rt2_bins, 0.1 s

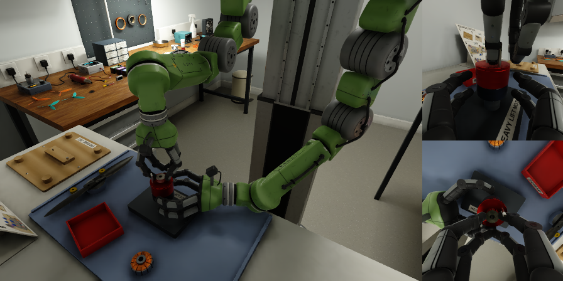R 454 -161 132, 0 0 -100, 49 -87 0, 18, tips 19 -17 145, 18 17 146, -18 4 146, -18 -6 146. L 466 -146 75, 51 -86 0, -86 -51 0, 71, tips 19 44 147, 18 -44 147, -18 -44 147, -18 44 147. Base. Camera 784 212 549, -69 -46 -56, -56 83 0

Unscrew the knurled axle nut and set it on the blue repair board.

0 127 130 128 128 128 95 216 128 128 128 128 129 128 128 129 128 128 127 128 128 128 128 128 128 128 109 128 128 128 128 128 128 128 128 128 128 128 128 128 128 128
